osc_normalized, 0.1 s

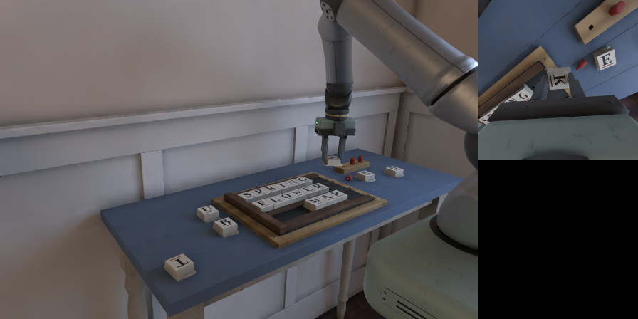R 539 -197 880, 0 0 -100, -50 -87 0, 39. Base. Camera -154 639 1212, 78 -55 -31, -57 -82 1

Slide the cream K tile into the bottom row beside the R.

[-0.077, 0.043, 0.002, 0.001, -0.001, 0.308, 0.46, 0.000, 0.000, 0.000]
